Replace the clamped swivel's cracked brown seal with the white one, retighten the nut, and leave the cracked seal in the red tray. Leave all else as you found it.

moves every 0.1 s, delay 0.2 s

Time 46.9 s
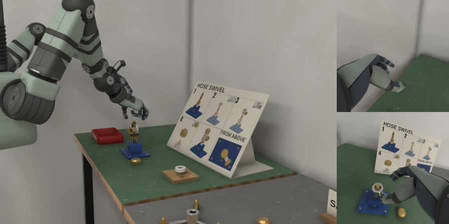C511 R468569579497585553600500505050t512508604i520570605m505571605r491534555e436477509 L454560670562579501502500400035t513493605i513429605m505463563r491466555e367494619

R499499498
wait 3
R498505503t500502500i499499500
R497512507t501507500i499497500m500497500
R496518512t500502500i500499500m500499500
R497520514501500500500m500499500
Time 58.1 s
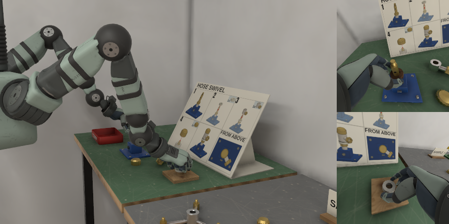C511 R510600527514580558597500477028t513511604i513567606m505537562r492534556e464501475 L466588588543582462434500424017t512482604i512442605m505463557r491466551e385497603

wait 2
Lm500499499r500499498
hold
Rt500505500i500497500 L499495500
R499499499500499499500t500506500i500495500 L499487500
R499499499500498499500 L498479500
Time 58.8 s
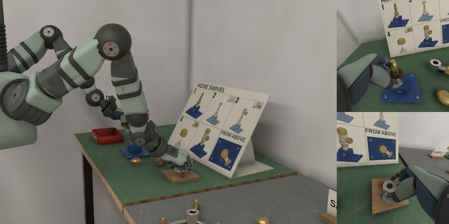C511 R509600527514580558597500477029t513511605i513568606m505537563r492534556e464500476 L466588588543582462434500424018t512482604i513442605m505463553r491464547e385497603

Rt500505499i500494499 L498472500
R498499500500499500500t500505499i500494499 L498467500
R498499500500498500500t500505500i500494500 L498466500
Rt500503499i500496499r500500499 L495473504500499501500
R499499500500499500500t500511498i501489498m500500498r500500498 L491483511500497501500
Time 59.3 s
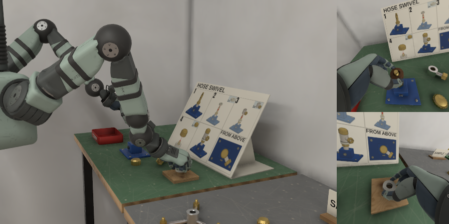C511 R509600527513580559598500479020t513517605i513561605m505537563r492534556e464501474 L466577588543582462435500424018t512482604i513442605m505462553r491464547e379491602

R499499500500499500500t501519495i502482495m500500497r500500497 L484494521501494501500
R499499500500498500500t501520495i502482495 L476503532501492501500
Rt502521494i502481494m500500497r500500498 L471509538501490501500
R498499500500499500500r500500498 L469512542502489502500
R498495500i503480494m500500497r500500498 L468515542502489502500
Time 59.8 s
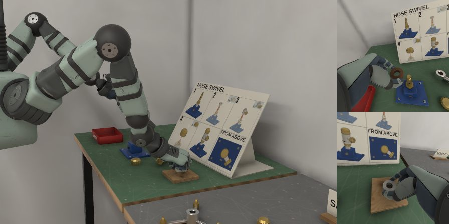C511 R509600527511580559598500482017t512519604i513560605m505537560r492534553e464501473 L460570596545583467441500419018t512482604i513442605m505462553r491464547e371486604

R499489499500499500500r500500498 L469519541501489502500
R497479501 L470522540501489503500
R495470505500498500500m500500498r500500498 L470524540501489503500
R490467513500496499500 L472524537501490502500e496514519
R481470524500493500500 L475523533501491502500e497515518
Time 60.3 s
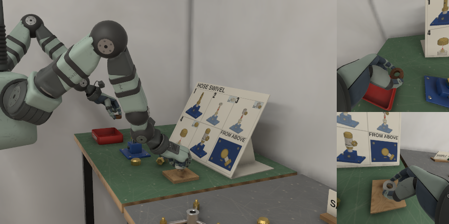C511 R509594527510580559599500484017t512519604i512560605m505537556r492534550e459495473 L443580621547586479460500408018t512482604i513442605m505462553r491464547e364488614

R475474533500490500500m500500498r500501498 L480518526501493501500
R472476537500489500500 L487512517501495501500
R471476538500488500500 L492507510501497501500
R471477537500487500500 L495504505
R471479538501486500500m500501499r500501499 L497501502500499500500
